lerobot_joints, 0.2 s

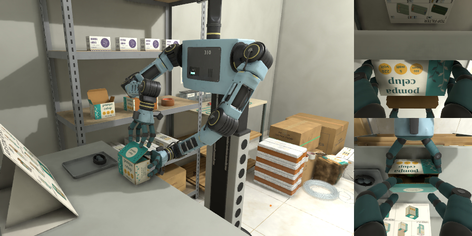R joints 51 27 -73 112 41 -96 -16, 427 -48 147, 27 0 -96, -1 100 0, 60, tips 18 -38 131, 19 38 131, -19 38 131, -19 -38 131. L joints 30 -4 -111 57 -53 -91 35, 433 -47 47, 100 0 0, 0 100 0, 112, tips 18 73 127, 19 -75 125, -19 -75 126, -19 74 126. Torso joints 791. Base. Camera 914 724 509, -64 -72 -28, -75 67 1
{"right_j1.pos": 50.5, "right_j2.pos": 26.9, "right_j3.pos": -72.7, "right_j4.pos": 112.2, "right_j5.pos": 41.1, "right_j6.pos": -96.2, "right_j7.pos": -15.7, "right_grip.pos": 54, "right_thumb_x.pos": 18.4, "right_thumb_y.pos": -37.9, "right_thumb_z.pos": 131.1, "right_index_x.pos": 18.6, "right_index_y.pos": 38.1, "right_index_z.pos": 131.1, "right_middle_x.pos": -18.6, "right_middle_y.pos": 37.9, "right_middle_z.pos": 131.2, "right_ring_x.pos": -18.6, "right_ring_y.pos": -37.9, "right_ring_z.pos": 131.1, "left_j1.pos": 30.1, "left_j2.pos": -4.1, "left_j3.pos": -110.8, "left_j4.pos": 56.6, "left_j5.pos": -53.0, "left_j6.pos": -90.5, "left_j7.pos": 35.0, "left_grip.pos": 100, "left_thumb_x.pos": 18.1, "left_thumb_y.pos": 73.1, "left_thumb_z.pos": 126.6, "left_index_x.pos": 18.6, "left_index_y.pos": -75.4, "left_index_z.pos": 125.2, "left_middle_x.pos": -18.6, "left_middle_y.pos": -74.7, "left_middle_z.pos": 126.0, "left_ring_x.pos": -18.6, "left_ring_y.pos": 74.0, "left_ring_z.pos": 126.3, "t1.pos": 791.4, "forward.pos": 0.0, "left.pos": 0.0, "turn_left.pos": 0.0}

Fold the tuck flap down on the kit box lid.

{"right_j1.pos": 51.0, "right_j2.pos": 26.3, "right_j3.pos": -71.5, "right_j4.pos": 109.3, "right_j5.pos": 43.9, "right_j6.pos": -95.8, "right_j7.pos": -17.9, "right_grip.pos": 53, "right_thumb_x.pos": 18.4, "right_thumb_y.pos": -37.5, "right_thumb_z.pos": 131.1, "right_index_x.pos": 18.6, "right_index_y.pos": 38.2, "right_index_z.pos": 130.3, "right_middle_x.pos": -18.6, "right_middle_y.pos": 38.4, "right_middle_z.pos": 131.3, "right_ring_x.pos": -18.6, "right_ring_y.pos": -38.0, "right_ring_z.pos": 130.3, "left_j1.pos": 30.0, "left_j2.pos": -4.1, "left_j3.pos": -110.8, "left_j4.pos": 56.5, "left_j5.pos": -53.1, "left_j6.pos": -90.5, "left_j7.pos": 35.5, "left_grip.pos": 100, "left_thumb_x.pos": 18.2, "left_thumb_y.pos": 57.6, "left_thumb_z.pos": 132.4, "left_index_x.pos": 18.6, "left_index_y.pos": -63.3, "left_index_z.pos": 130.2, "left_middle_x.pos": -18.6, "left_middle_y.pos": -45.8, "left_middle_z.pos": 135.0, "left_ring_x.pos": -18.6, "left_ring_y.pos": 61.9, "left_ring_z.pos": 131.3, "t1.pos": 791.3, "forward.pos": -0.1, "left.pos": 0.1, "turn_left.pos": 0.0}
